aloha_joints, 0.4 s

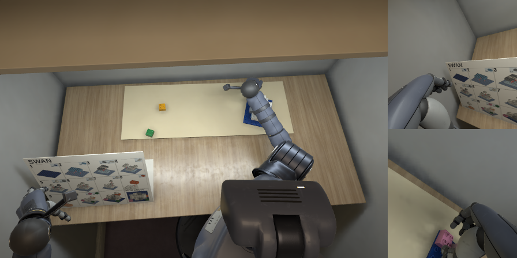R joints -7 29 25 110 -3 -94 36, 359 -567 56, -22 -11 -97, 49 -87 -1, 22, tips 15 21 124, 15 73 125, 6 44 73, -10 40 64, -21 39 59. L joints 61 64 -35 119 66 -94 41, 503 313 340, 0 0 -100, -100 0 0, 96, tips 15 12 123, 21 -106 124, 4 -106 125, -13 -107 122, -28 -104 102. Torso joints 734. Camera 167 85 1098, 24 -29 -93, -74 -68 2
[1.065, 1.123, -0.605, 2.081, 1.147, -1.647, 0.716, 1.00, 0.015, 0.012, 0.123, 0.021, -0.106, 0.124, 0.004, -0.106, 0.125, -0.013, -0.107, 0.122, -0.028, -0.104, 0.102, -0.128, 0.505, 0.438, 1.912, -0.061, -1.638, 0.631, 0.23, 0.015, 0.021, 0.124, 0.015, 0.073, 0.125, 0.006, 0.044, 0.073, -0.010, 0.040, 0.064, -0.021, 0.039, 0.059, 0.734]

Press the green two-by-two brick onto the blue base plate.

[1.065, 1.122, -0.606, 2.079, 1.146, -1.647, 0.716, 1.00, 0.015, 0.012, 0.123, 0.021, -0.106, 0.124, 0.004, -0.106, 0.125, -0.013, -0.107, 0.122, -0.028, -0.104, 0.102, -0.117, 0.476, 0.371, 2.036, -0.009, -1.646, 0.575, 0.32, 0.015, 0.016, 0.124, 0.015, 0.078, 0.125, 0.006, 0.044, 0.074, -0.010, 0.040, 0.066, -0.021, 0.039, 0.059, 0.734]
